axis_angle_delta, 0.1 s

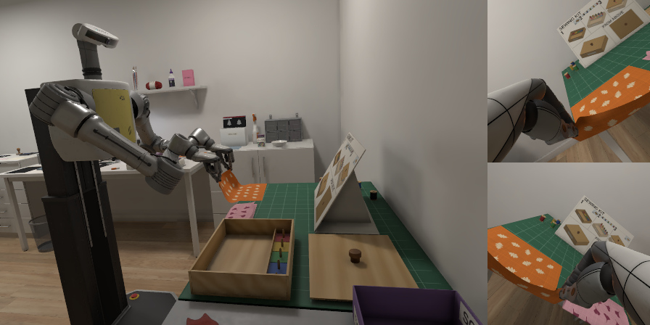R 433 205 98, 26 0 -96, 96 -1 26, 0, tips 18 46 135, 18 55 136, 7 49 68, -11 47 60. L 433 421 95, 26 -1 -96, -96 0 -26, 0, tips 18 -46 135, 18 -55 136, 7 -49 68, -11 -47 60. Base. Camera 820 -1007 430, -21 96 -21, 98 20 -8

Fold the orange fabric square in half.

right position: 4.2 0.0 1.6; rotation: -0.01 1.00 0.07 7.1; thumb: 0.5 4.0 -2.3; index: 0.9 -3.9 -2.4; middle: 0.0 -0.1 0.1; ring: 0.0 0.0 0.0
left position: 3.8 0.0 1.4; rotation: -0.01 1.00 -0.07 7.1; thumb: 0.6 -4.1 -2.3; index: 0.9 4.1 -2.5; middle: 0.0 0.0 0.0; ring: 0.0 0.0 0.0
base: 0.0 0.0 0.0
